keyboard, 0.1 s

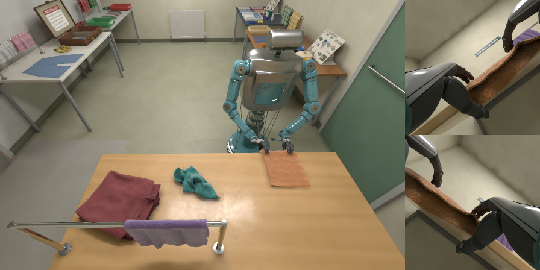R 422 1008 790, 16 34 -93, 6 -94 -33, 81, tips 15 -1 124, 22 95 125, 4 95 125. L 577 1007 790, -17 35 -92, 6 94 34, 81, tips 15 1 125, 22 -95 126, 4 -95 125. Base. Camera 1793, 0 72 70, 100 1 0

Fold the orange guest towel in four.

R> w1 x1 index 0 -1 0 L> r1 x1
